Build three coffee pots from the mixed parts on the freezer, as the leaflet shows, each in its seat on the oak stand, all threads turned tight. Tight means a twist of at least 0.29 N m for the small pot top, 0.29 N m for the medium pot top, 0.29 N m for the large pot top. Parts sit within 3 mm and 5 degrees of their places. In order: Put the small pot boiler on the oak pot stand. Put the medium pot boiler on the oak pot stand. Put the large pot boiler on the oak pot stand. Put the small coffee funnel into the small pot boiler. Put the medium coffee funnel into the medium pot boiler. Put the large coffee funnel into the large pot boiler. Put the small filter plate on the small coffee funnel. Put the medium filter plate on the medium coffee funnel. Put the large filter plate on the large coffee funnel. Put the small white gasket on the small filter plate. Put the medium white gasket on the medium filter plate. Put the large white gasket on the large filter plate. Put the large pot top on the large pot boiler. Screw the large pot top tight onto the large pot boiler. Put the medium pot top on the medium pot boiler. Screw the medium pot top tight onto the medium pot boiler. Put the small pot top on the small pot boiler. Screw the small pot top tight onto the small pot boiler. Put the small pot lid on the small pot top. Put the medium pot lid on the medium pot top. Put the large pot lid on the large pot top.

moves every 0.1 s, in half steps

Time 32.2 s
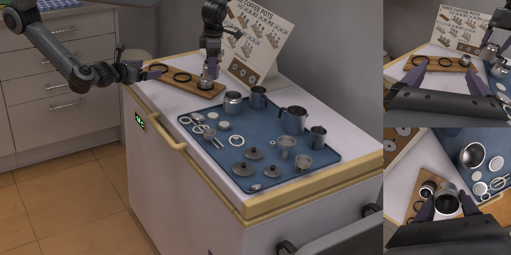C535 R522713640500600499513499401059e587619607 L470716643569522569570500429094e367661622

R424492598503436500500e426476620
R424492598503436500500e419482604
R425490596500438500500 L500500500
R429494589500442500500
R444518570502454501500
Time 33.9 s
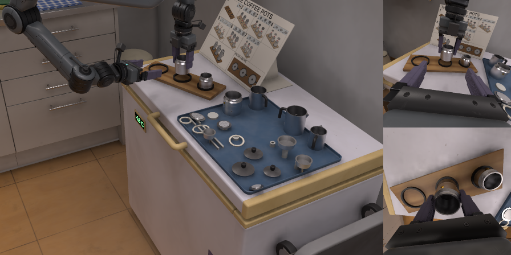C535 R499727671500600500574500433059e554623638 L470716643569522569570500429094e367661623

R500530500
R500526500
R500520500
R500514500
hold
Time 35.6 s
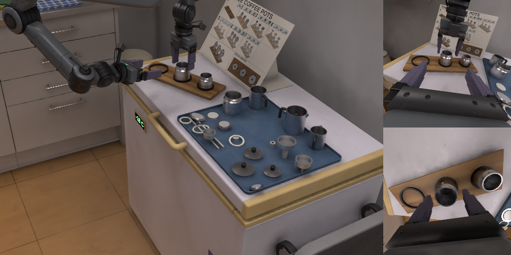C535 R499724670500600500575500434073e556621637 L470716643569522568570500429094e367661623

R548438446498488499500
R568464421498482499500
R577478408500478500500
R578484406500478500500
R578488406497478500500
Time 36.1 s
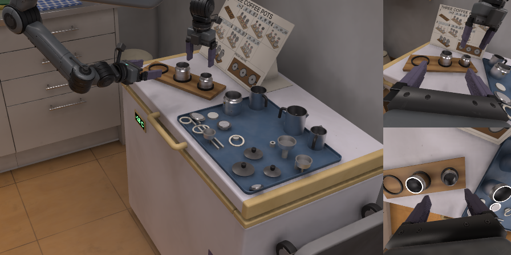C535 R517713649500600501585500448082e579612624 L470716643569522568570500429094e367661623

R578488406497476500500
R580488407500476500500
R578488409500478500500e564466395
R570500415500480500500
R560514428500484500500
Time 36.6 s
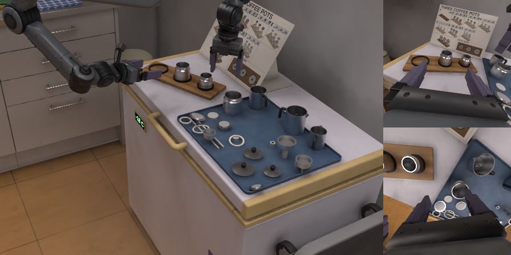C535 R537710626500600500594500466082e597605596 L470716643569523568570500429094e367661623

R541532451498488499500
R520544475
R505538494
R501524498
R502512501
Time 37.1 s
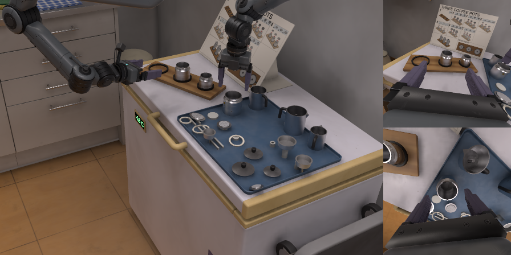C535 R544720617501600500596499473082e599607588 L470716643569522569570500429094e367661623

hold
hold
hold
hold
R500518500
R500536500
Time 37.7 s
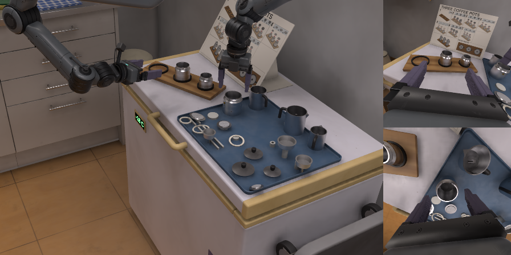C535 R544721617501600500596499473082e598608589 L470716643569522569570500429094e367661623

R498546499500500503500
R500546500
R501540498
R500530500e491512514
R499520502
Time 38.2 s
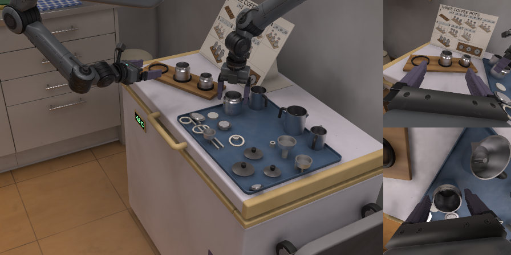C535 R544732617500600500596500473082e596613591 L470716643569522569570500429094e367661623

R500512503
R500508500
hold
hold
R500498500500500500474
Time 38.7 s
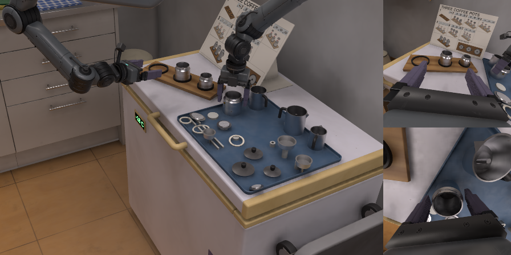C535 R544735617500600500596500473082e595614592 L470716643569522569570500429094e367661623

hold
hold
hold
hold
hold
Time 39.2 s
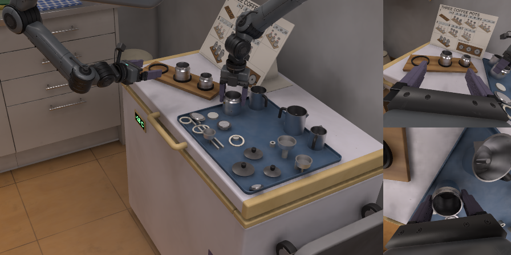C535 R544735617500600500596500473067e596614592 L470716643569522569570500429094e367661623

hold
hold
R500476500
R499450502
R492428509500510500500
R481418520500522500500
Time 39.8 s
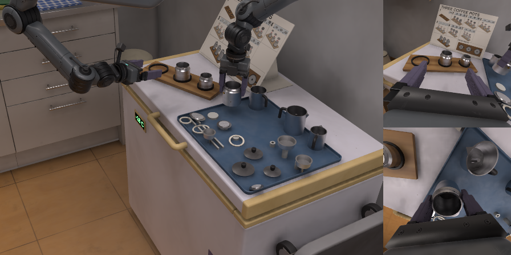C535 R543723618499600500594501467067e598609590 L470716643569522568570500429094e367661623

R460440542500544500500
R439470561498566499500e468516582
R420484577498580499500e450530604
R414488587500590500500e440530604
R413490586500594500500
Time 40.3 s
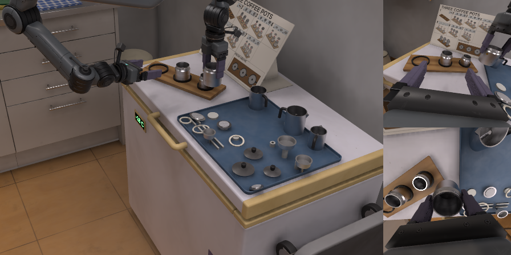C535 R524715638500600500550500414067e588613610 L470716643569522569570500429094e367661622

R413488589500596500500
R411488588500596500500
R411488588500594500500e415504583
R413488586500594500500e409480588
R414486587501594498500e405474580
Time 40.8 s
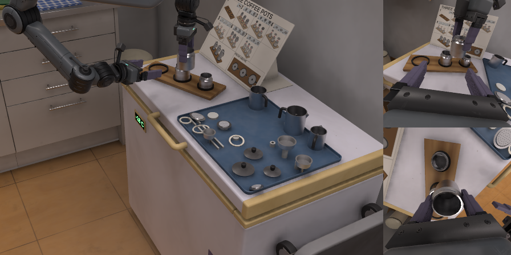C535 R499712662500600500462500407067e565617634 L470716643569522569570500429094e367661622

R413486586502596501500e402484564
R414488585502594501500e400484555
R421488580500586500500e403490542
R430492572501576498500e410504527
R445514553503560500500e424516513
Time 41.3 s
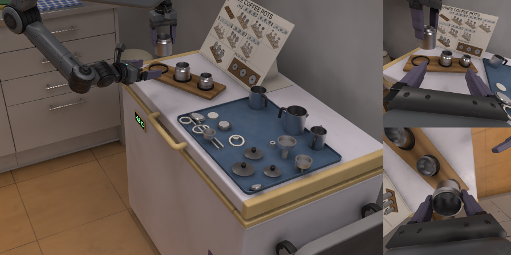C535 R478711684500600500407500464067e537614648 L470716643569522569570500429094e367661623

R461536538502544501500
R481548520500524500500
R494552508500508500500
R502542501
R502526501
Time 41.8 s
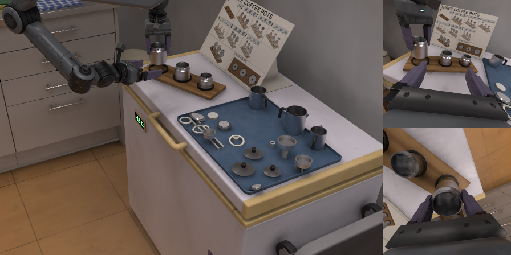C535 R474723687500600500402500479067e525621647 L470716643569522569570500429094e367661622

R500512500
hold
R503498500500502500500
hold
hold
hold
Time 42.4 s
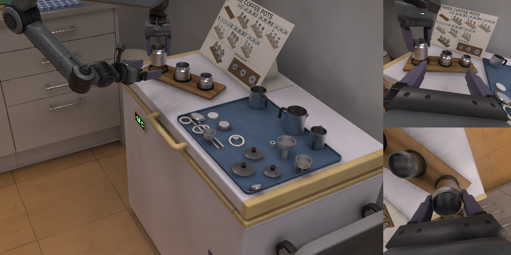C535 R474723687500600500402500480067e525622647 L470716643569522568570500429094e367661623

R502514501
R502528501501498498500
R500530500
R500526500
R502518501
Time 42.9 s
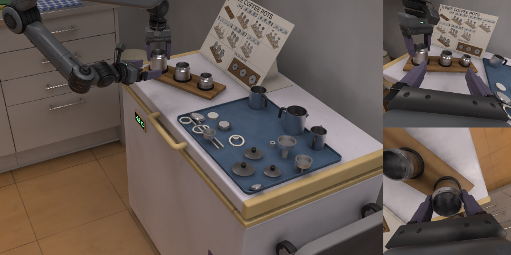C535 R474730688501600500402501479067e522625645 L470716643569523569570500429094e367661623

R500512500
R500506500
hold
hold
R500502500500500500514
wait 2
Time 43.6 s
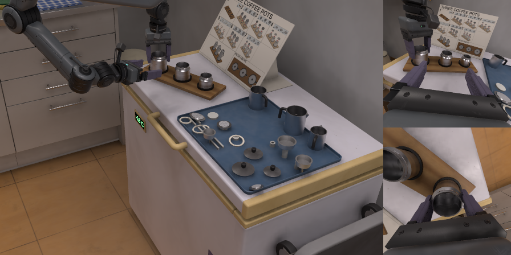C535 R474732688501600500402501479067e521626645 L470716643569522569570500429094e367661623

hold
hold
hold
R502486501
R502462501
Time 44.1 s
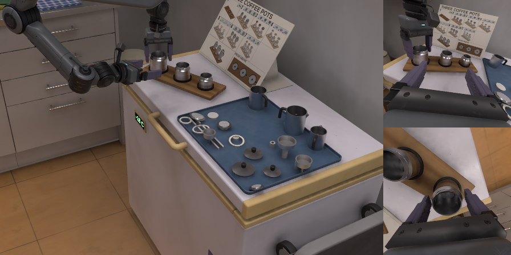C535 R474729688501600500402501479081e522625645 L470716643569523568570500429094e367661623

R500436500e531466516
R500412497e537454518
R508408478e552456512
R521424447500500500500e570450506
R535452414500500500476e581458497
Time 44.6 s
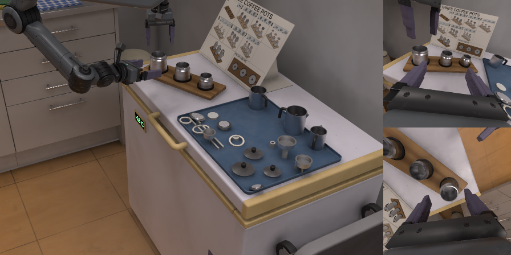C535 R477708680500600502402501479081e535614648 L470716643569522568570500429094e367661623

R546482392e582484483
R549500382e576490477
R549506379497498500500e566488477
R547504381e563498472
R547504381e562508466
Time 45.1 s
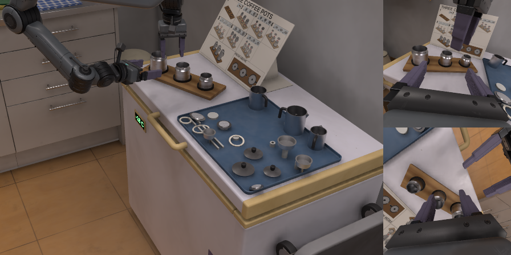C535 R490707647500600501402500478057e556610642 L470716643569522568570500429094e367661623

R549504382e556510464
R548504383
R546504382500498500500
R546504382
R548504383497498500500
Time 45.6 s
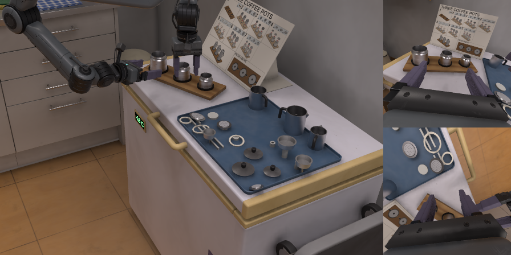C535 R502708618500600501403500478057e571615630 L470716643569523568570500429094e367661623

R548504383
R548504383
R546504382e564530395
R539502400500498500500e570524369
R528502432e557506381
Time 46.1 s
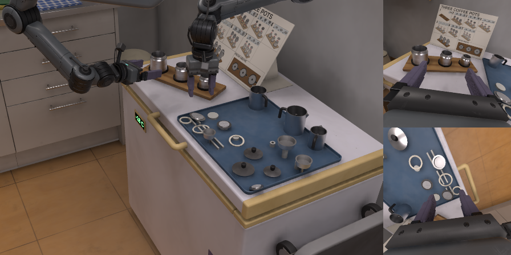C535 R516709584500600500403500476057e587622604 L470716643569523568570500429094e367661623

R520504457e544488406
R515506463e539474415
R514504462e540464408
R512504461e536458397
R513516466e522466401
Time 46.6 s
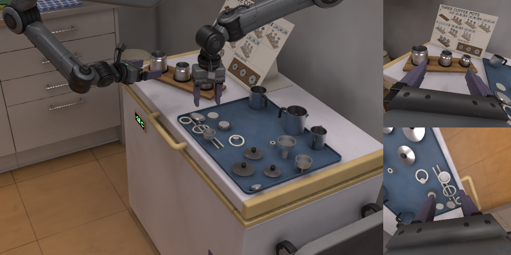C535 R519710574500600500403500476057e598615578 L470716643569523568570500429094e367661623

R514534470e509486427
R513544475e499504455
R509552486e494520476
R503556497e488530490
R499546502e488528495
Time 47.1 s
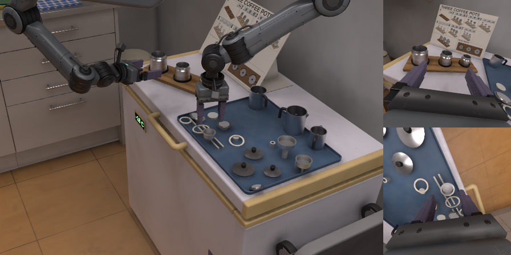C535 R522724568500600500403500476057e597617567 L470716643569522569570500429094e367661623

R499528502e493518496
R500514500
hold
R499500502
hold
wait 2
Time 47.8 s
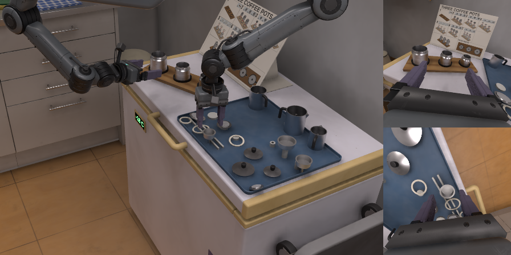C535 R522727568500600500403500476057e596620566 L470716643569522569570500429094e367662623

R500514500e495508496
R500528500500498500500e491516492
R498528499
R500522500
R500516500
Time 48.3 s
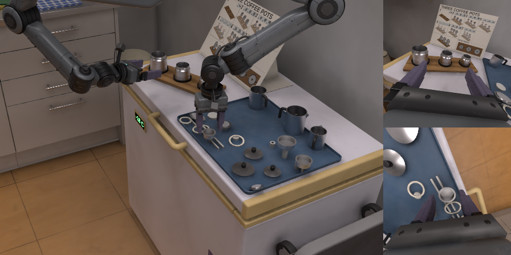C535 R522732569500600500403500475057e595623566 L470716643569522569570500429094e367661623

R500512497
R500506500
R500502500
hold
R500500500500500500477
hold
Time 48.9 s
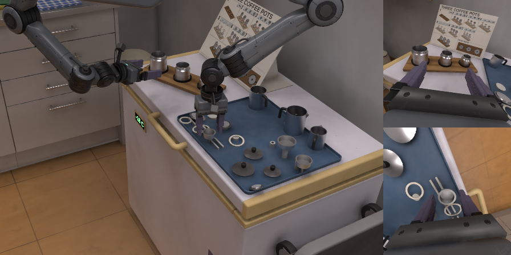C535 R522734568500600500403500475057e594624566 L470716643569522569570500429094e367661623

hold
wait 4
R500500500500500500491
hold
hold
R500474503
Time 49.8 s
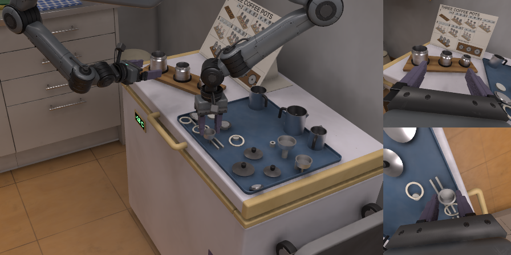C535 R522734568500600500403500475042e594624566 L470716643569522569570500429094e367661623

R499448510
R500444531500498500500
R499450554
R496456567500496500500e503498544
R500470578498496499500e495516581
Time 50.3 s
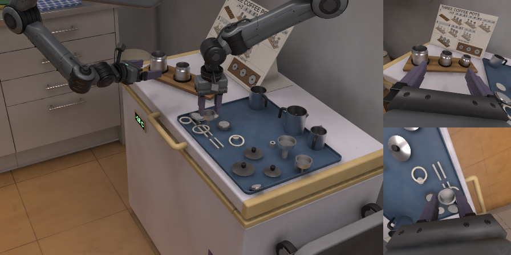C535 R522720579499600501404499473042e597618569 L470716643569522569570500429094e367661623

R502482588498496499500e485522597
R502484601498494499500
R502482616498494499500
R500482628498494499500
R498480634498494499500e470494595
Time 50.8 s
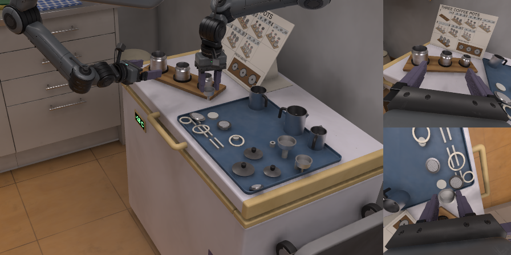C535 R522715609499600500405500468042e592622593 L470716643569522569570500429094e367661623

R498478634498494499500e471486588
R499478632500492500500e471470585
R496482630500492500500e469468581
R499488627501494498500e465478570
R497504607501496498500e466492553
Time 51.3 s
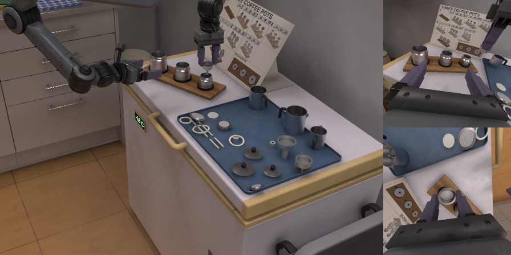C535 R521710642500600499407500463042e583615616 L470716643569522569570500429094e367661623

R498530568500496500500
R500544534
R501540511
R500526503
R500512500
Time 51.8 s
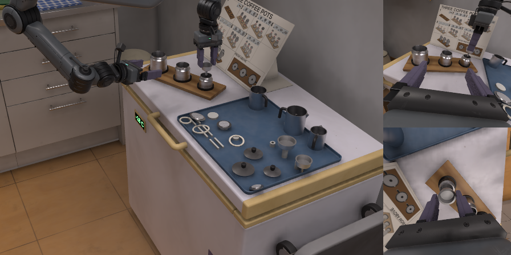C535 R521718655500600499408500460042e578619621 L470716643569522569570500429094e367661622

hold
hold
hold
hold
R500512500
R500524500502500501500
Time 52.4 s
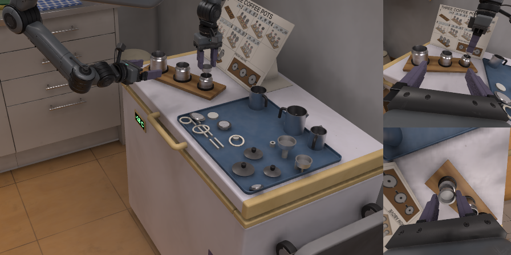C535 R521721656500600500408500461042e578619621 L470716643569522569570500429094e367661623

R500528500
R500526500
R500524500
R500522500
R500516500
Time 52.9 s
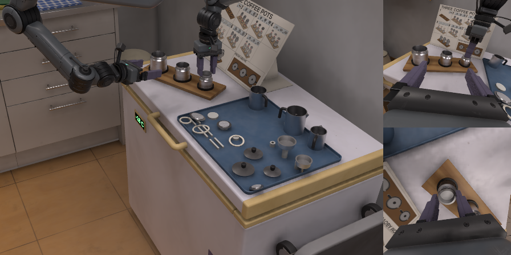C535 R521727655500600500408500461042e576623620 L470716643569522569570500429094e367661623

R500512500
hold
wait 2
R500500500500500500514
hold
hold
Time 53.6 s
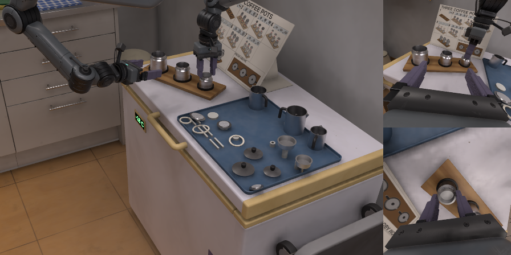C535 R521729656500600500408500461044e576624620 L470716643569522569570500429094e367661623

hold
hold
hold
R501486498
R502464494
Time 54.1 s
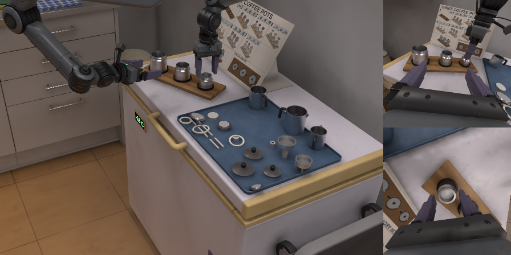C535 R521726655500600500408500461056e576623619 L470716643569522569570500429094e367661623

R515450476500498500509e530470486
R535448443e552462460
R551462410
R561482392500498500500
R562494388500496500500
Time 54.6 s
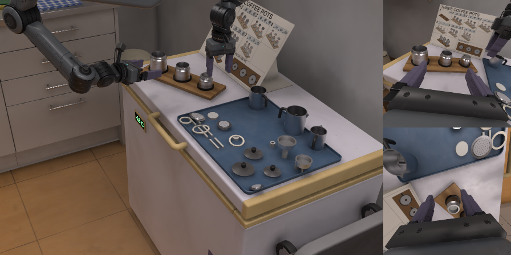C535 R534716634500600501409500459065e590615604 L470716643569523568570500429094e367661623

R564496389
R564498389498498499500
R565498388
R563496386499496502500
R564496389
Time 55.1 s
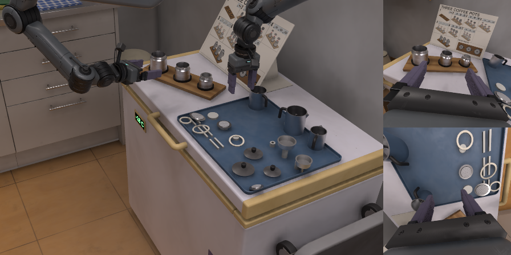C535 R551715603500600500410500456065e602604570 L470716643569523568570500429094e367661623

R564496389500498500500
R564496389500498500500
R564496389500496500500
R564496389e473426405
R564496389e468432419
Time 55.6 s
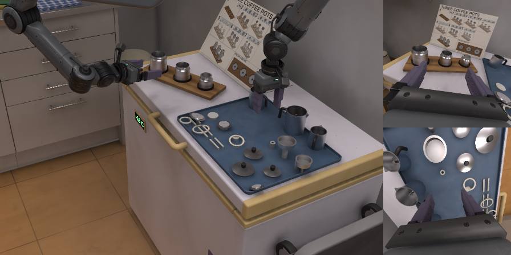C535 R569714572500600500411500454065e598583540 L470716643569522568570500429094e367661623

R564496389502496501500
R564496389500496500500
R564496389
R561502392500498500500
R557510397500496500500
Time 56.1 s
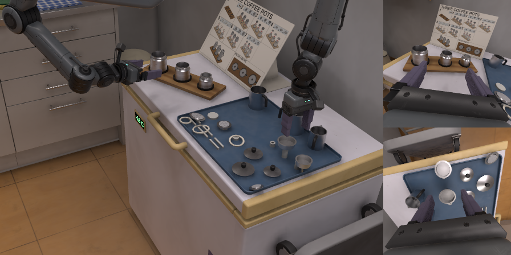C535 R585714544500600500412500452065e591570529 L470716643569522568570500429094e367661623

R545524421
R528542453e524538533
R513548482e530548546
R502536494e522538536
R498520499
